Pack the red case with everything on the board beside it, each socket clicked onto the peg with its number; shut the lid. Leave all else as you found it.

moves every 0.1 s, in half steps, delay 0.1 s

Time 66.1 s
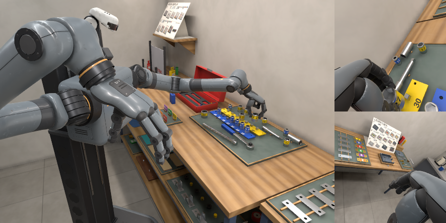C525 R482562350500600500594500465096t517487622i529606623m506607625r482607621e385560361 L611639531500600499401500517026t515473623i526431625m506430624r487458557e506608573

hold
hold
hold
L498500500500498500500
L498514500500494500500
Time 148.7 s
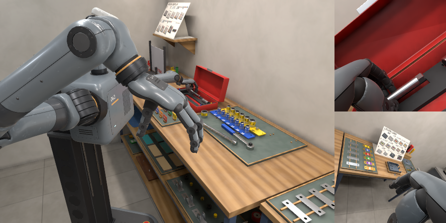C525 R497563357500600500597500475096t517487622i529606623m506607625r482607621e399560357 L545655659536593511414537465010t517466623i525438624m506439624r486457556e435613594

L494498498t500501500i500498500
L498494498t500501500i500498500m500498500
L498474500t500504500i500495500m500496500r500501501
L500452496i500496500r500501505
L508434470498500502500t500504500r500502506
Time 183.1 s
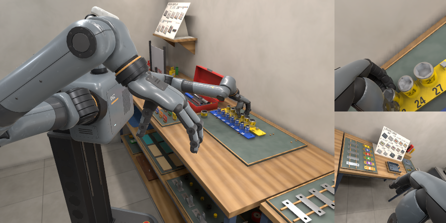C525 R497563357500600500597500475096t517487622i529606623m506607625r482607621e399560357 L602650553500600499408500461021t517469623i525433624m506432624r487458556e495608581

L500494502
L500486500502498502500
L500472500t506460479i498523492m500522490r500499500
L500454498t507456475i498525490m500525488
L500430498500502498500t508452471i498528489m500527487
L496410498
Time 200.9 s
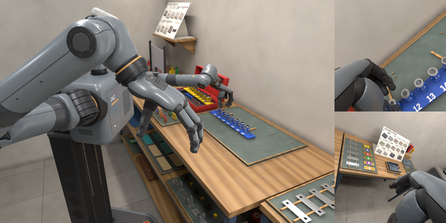C525 R497563356500600500597500475096t517487622i529606623m506607625r482607621e399560357 L580637557499600499407499464029t517476624i526430625m506430624r487460567e476607593

L540504446500496500500t500501500
L518504472500498500500
L504502490
L500500500
hold
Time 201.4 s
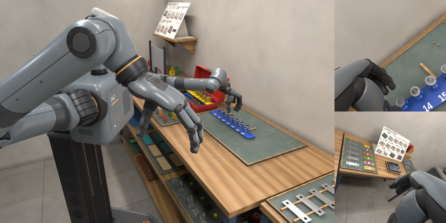C525 R497563356500600500597500475096t517487622i529606623m506607625r482607621e399560357 L587638547498600500408498460032t517477624i526429625m506429625r487460567e489609585

hold
hold
L498524500500500498500
L498546500t500496500i500503500m500503500
L500558498500500498500t500494500i500505500m500505500
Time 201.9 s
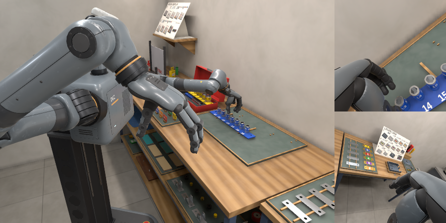C525 R497563356500600500597500475096t517487622i529606623m506607625r482607621e399560357 L587641547499600499408499460032t517477624i526429625m506429625r487460567e488610585

L502552498m500505500
L500534498t500495500i500505500m500505500
Lt500495500i500505500m500505500
Lt500495500i500505500m500501500
L498500500t500495500i500500499
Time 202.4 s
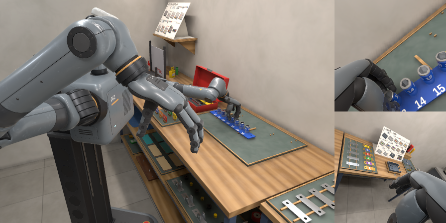C525 R497563357500600500597500475096t517487622i529606623m506607625r482607621e399560357 L587650546500600500408500460017t517469624i525436625m506435625r487460567e486614584

Lt501490497i500506498m500506498r500500499
Lt503472488i499516495m500516493r500500497
Lt505464481i498521492m500521490
Lr500500497
Lt504465482i498520492r500500497
Lr500500497
Lr500500497
Lt506461478i498523491m500522489r500500497
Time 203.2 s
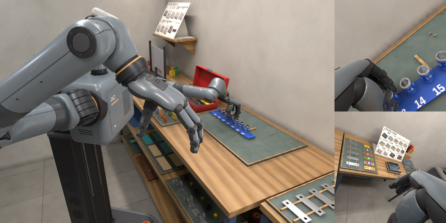C525 R497563356500600500597500475096t517487622i529606623m506607625r482607621e399560357 L587650546500600500408500460013t517466623i525437624m506436624r487460561e486614584

Lt507457474i498525489m500525487
Lt508453469i498528487m500527485r500499498
Lt506458475i498525489m500524487r500499498
L500498502t505464481i498522492m500522490r500499498
Lt506459477i498524490m500524488r500499499
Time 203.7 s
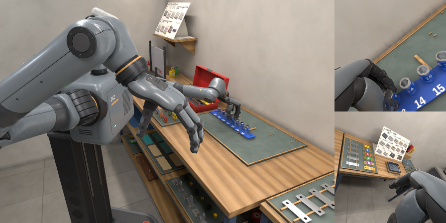C525 R497563356500600500597500475096t517487622i529606623m506607625r482607621e399560357 L587650546500600500408500460012t517465623i525437624m506436625r487459558e486614584

Lt507455472i498527488m500526486r500499499
Lt506460478i498524490m500523488r500499499
Lt506461479i498523490r500499499
L500496500t508455472i498527487m500526485
L498492500502500500500t508454470i498528487m500527485
L500480500
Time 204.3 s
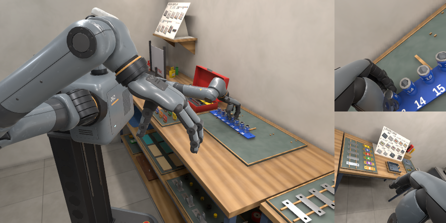C525 R497563357500600500597500475096t517487622i529606623m506607625r482607621e399560357 L587650546500600500408500460012t517465623i525437625m506436625r486457556e486614584

L500466498
L498450500m500528484
L490432508e502470514
L476430526500502500500
L452446548
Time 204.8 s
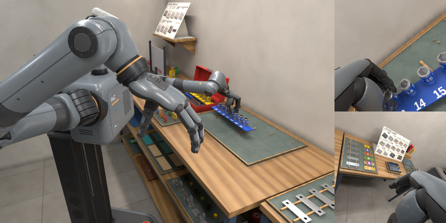C525 R497563357499600500597501475096t517487622i529606623m506607625r482607621e399560357 L586639548500600500408500461012t515465623i525438625m506436625r486457556e487610586

L432470570
L420484584502500500500
L416494590
L418498594502502500500
L424498600
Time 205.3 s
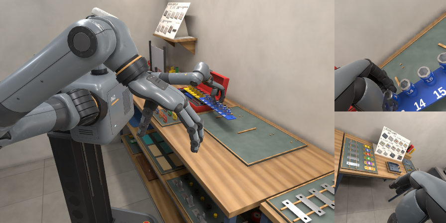C525 R497563357499600500597500475096t517487622i529606623m506607625r482607621e399560357 L567634569500600500408500461012t515465623i525438625m506436625r486457556e466606596

L430498604
L436500608
L440500612e426508492
L444498612502500502500e436502492
L448496614t511454470e450500492
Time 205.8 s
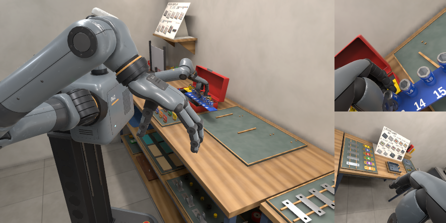C525 R497563357499600500597500475096t517487622i529606623m506607625r482607621e399560357 L549636598500600500408500462012t515465623i525438625m506436625r486457556e440612595

L454496610502500500500e462498494
L458498602e472496496
L464496590502500500500e482494498
L472496576
L478496562
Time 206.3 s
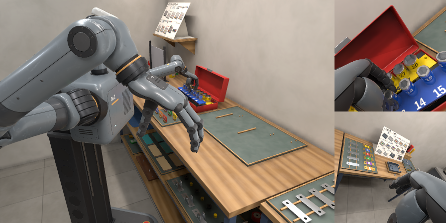C525 R497562357500600500597500475096t517487622i529606623m506607625r482607621e399560357 L537636625500600501407500462012t516465623i525438625m506436625r486457556e431611594

L484496546502500500500
L490492528
L494492510
L498492500502500500500
hold
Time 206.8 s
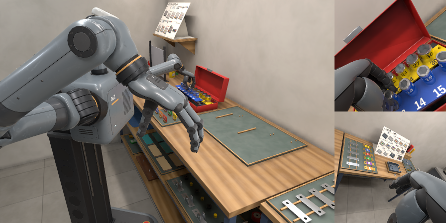C525 R497563357500600500597500475096t517487622i529606623m506607625r482607621e399560357 L534637634500600501407500462012t516465623i525438625m506436625r486457556e431611594

hold
hold
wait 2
L500494496
hold
hold
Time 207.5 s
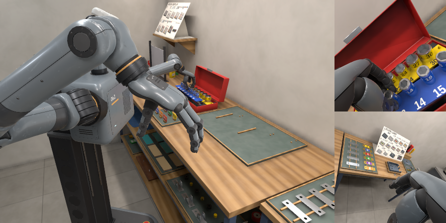C525 R497563357500600500597500475096t517487622i529606623m506607625r482607621e399560357 L534637634499600502407500462012t516465623i525438625m506436625r486457556e431611594

R498500498
L498494498
L496496498
L494498496
L492502496500500498500
L490504494500500496500
L490502494
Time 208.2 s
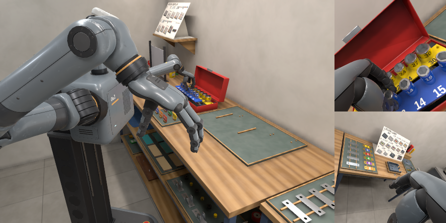C525 R497562357499600500597500475096t517487622i529606623m506607625r482607621e399560357 L534638634500600501407501462012t516465623i525438625m506436625r486457556e429611593

L494500496
L496502498
L498506498
L500508498
L500506498
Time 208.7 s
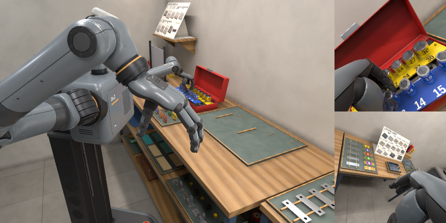C525 R497562357500600500597500475096t517487622i529606623m506607625r482607621e399560357 L532641633501600501407502462012t516465623i525438625m506436625r486457556e428613592

L500502500
L502500500
L506496502
L508494502
L508494502
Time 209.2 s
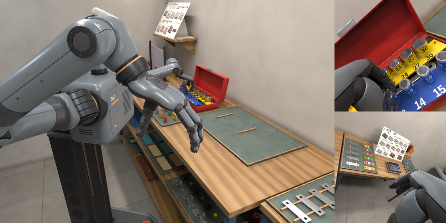C525 R497563357500600500597500475096t517487622i529606623m506607625r482607621e399560357 L533643633501600501407502462012t517465623i525438625m506436625r486457556e428614592

hold
L502498498502500500500
L500502496504500500500
L500506496504500500500
L500508498504500500500
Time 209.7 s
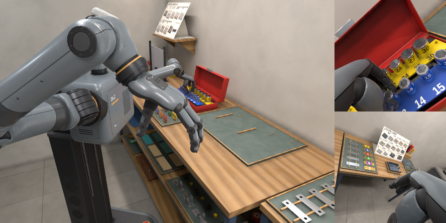C525 R497562357500600500597500475096t517487622i529606623m506607625r482607621e399560357 L534644634501600502407502462012t517466623i525438625m506437625r486457556e429614592

L498512498
L498512496502500500500
L498514498t510454471m500528483
L498518498500500502500
hold
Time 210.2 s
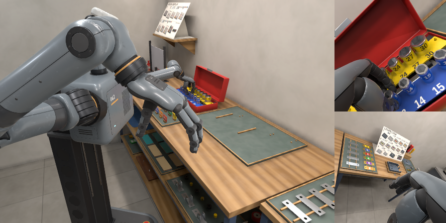C525 R496563356500600500597500475096t517487622i529606623m506607625r482607621e399560357 L534645633502600505407504462012t517465623i525437625m506437625r486457556e429615591

hold
L498510500
Lt507463481i498522491m500522488
L500508498t502486496i499508498m500508497
L498508498t500501500i500499500m500499500
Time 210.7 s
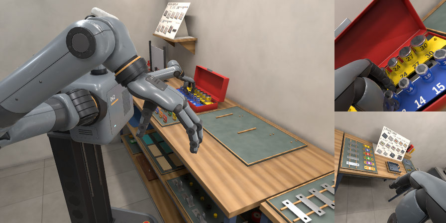C525 R497563356500600500597500475096t517487622i529606623m506607625r482607621e399560357 L535645633501600506407503462013t517466623i525437625m506436625r486457556e429615591

L498508500i500499500m500499500
Lt500501500i500498500m500498500
Lt500501500i500498500m500498500
Lt500506500i500495500m500495500r500501502
Lt500510499i501493499m500493499r500501505
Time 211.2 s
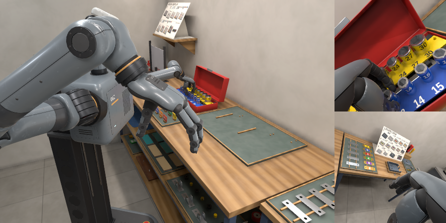C525 R497563357500600500597500475096t517487622i529606623m506607625r482607621e399560357 L535646633501600505407503462021t517470623i525433625m506432625r486458556e429615591

Lt500508500i500496500r500500506
Lt500503500i500499500m500499500r500501505
Lm500502500r500501505
Lm500503500r500501504
L500496500r500501503
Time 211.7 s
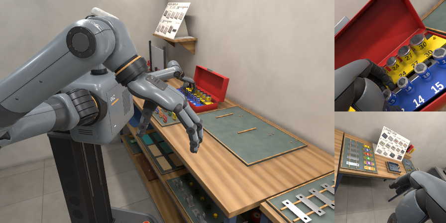C525 R497563357500600500597500475096t517487622i529606623m506607625r482607621e399560357 L534646633501600505407502462031t517477623i526430625m506429625r487459564e429615591

L500476500
L500448498
L502416498e508464520
L506392498t500503500i500497500m500496500e518458524
L522380494t500509500i501491500m500491500e536456526
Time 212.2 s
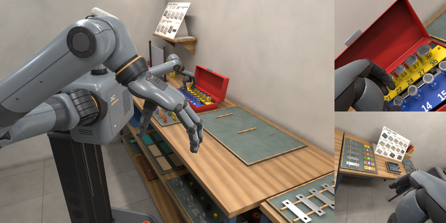C525 R497563357500600500597500475096t517487622i529606623m506607625r482607621e399560357 L535633633501600505407503462030t517477623i526430625m506430624r487460566e430611593

L540384490t500514500i501486500m500486500e554452528
L570404488498498498500t500517500i502484500m500484500e572446528
L594426490498496496500t500515500i501486500m500486500
L606440510498496494500
L604452536498496494500
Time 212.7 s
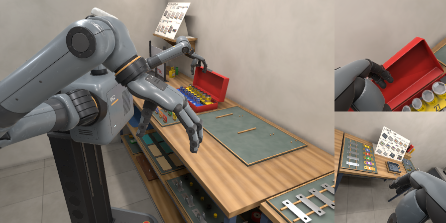C525 R497563357500600500597500475096t517487622i529606623m506607625r482607621e399560357 L552607631502600504408504461071t517497623i528409625m506409625r487460566e446597601

L592476558498496492500
L572504568498496492500
L542532552
L518546526
L504536508
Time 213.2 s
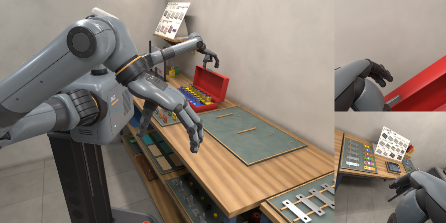C525 R497563357500600500597500475096t517487622i529606623m506607625r482607621e399560357 L571606644506600502410506458076t517499623i528407625m506407625r487460566e465583600

L500516502
hold
hold
hold
hold
Le498490502
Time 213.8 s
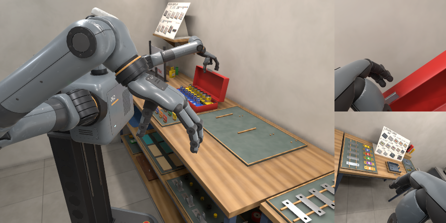C525 R497563357500600500597500475096t517487622i529606623m506607625r482607621e399560357 L571609645507600502410507458076t517499623i528407625m506407625r487460566e465585600

L500502502
L500500502
hold
hold
L502514500502498498500
L502528498
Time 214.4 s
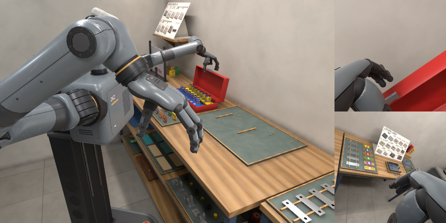C525 R497563357500600500597500475096t517487622i529606623m506607625r482607621e399560357 L571609645507600502410507458076t517499623i528407625m506407625r487460566e465583600

L500538498502500498500
L500538500
L490526496
L478518490r500500502
L464518486
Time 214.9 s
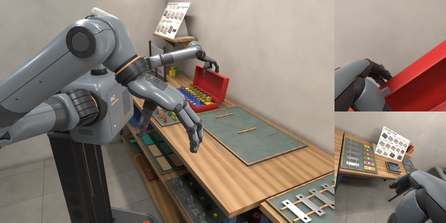C525 R497563356500600500597500475096t517487622i529606623m506607625r482607621e399560357 L571616645509600505410510458076t517499623i528407625m506407625r487460565e462587601

L452518482
L442520480
L436522476r500501503
L432522474i500504500m500504500e434528496
L432520476496500502500m500505500
